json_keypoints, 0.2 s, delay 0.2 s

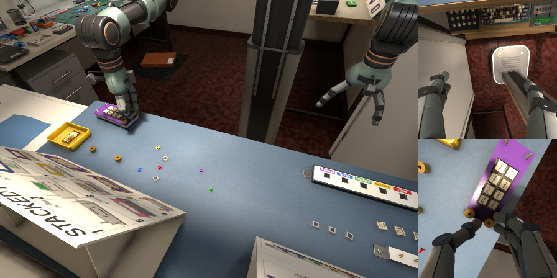R 378 -353 51, 0 0 -100, -90 -43 0, 20, tips 0 -19 145, 12 19 146, -12 19 147. L 173 263 62, -1 -1 -100, -13 -99 1, 126, tips 0 75 145, 12 -74 147, -12 -74 147. Base. Camera 749 74 471, -61 -27 -75, -37 93 -3
{"right": {"points": [378.4, -352.8, 170.8, 396.6, -344.3, 50.8, 360.2, -361.5, 50.8], "thumb": [0.0, -18.8, 145.3], "index": [11.5, 18.6, 146.2], "middle": [-11.5, 18.5, 146.6]}, "left": {"points": [173.8, 263.5, 182.2, 163.3, 190.4, 62.7, 182.5, 335.2, 61.7], "thumb": [0.0, 75.1, 145.4], "index": [11.5, -74.1, 146.5], "middle": [-11.5, -74.1, 146.5]}, "base": [0.0, 0.0, 0.000]}

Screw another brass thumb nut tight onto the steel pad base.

{"right": {"points": [376.1, -351.0, 173.6, 381.9, -331.6, 53.6, 370.2, -370.4, 53.6], "thumb": [0.0, -18.1, 145.3], "index": [11.5, 18.7, 146.3], "middle": [-11.5, 19.0, 147.1]}, "left": {"points": [173.7, 263.6, 182.3, 163.2, 190.4, 62.9, 182.4, 335.2, 61.7]}, "base": [0.0, 0.1, 0.000]}
